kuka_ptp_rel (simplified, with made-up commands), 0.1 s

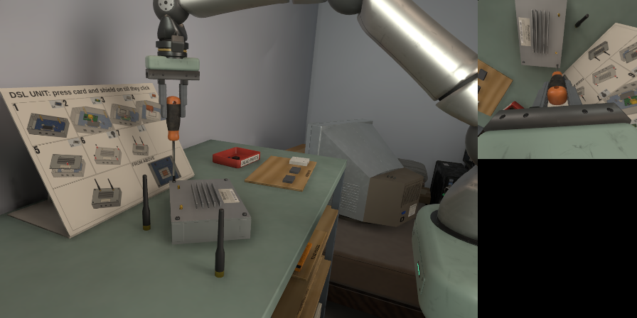R joints 13 44 34 64 -23 78 -121, 671 45 216, 0 0 -100, 67 74 0, 31. Torso joints 476. Base. Camera 228 651 322, 39 -88 -28, -91 -42 4

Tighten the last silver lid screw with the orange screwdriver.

PTP_REL {A1 -1.03, A2 -0.81, A3 -2.54, A4 0.50, A5 1.97, A6 -0.57, A7 11.25}
GRIP(21.8)
